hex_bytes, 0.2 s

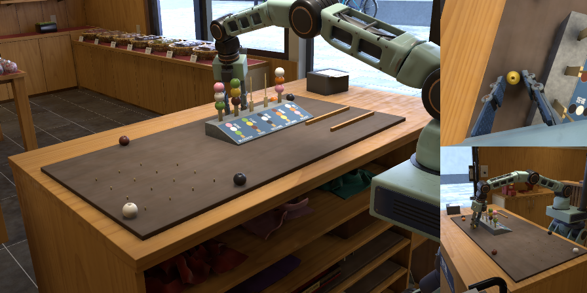R 29 428 1474, 8 96 28, 96 0 -27, 41. Base. Camera 468, -2 35 94, 100 5 0

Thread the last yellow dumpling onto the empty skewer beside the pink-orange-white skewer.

7FE801805800800800D4E800800800
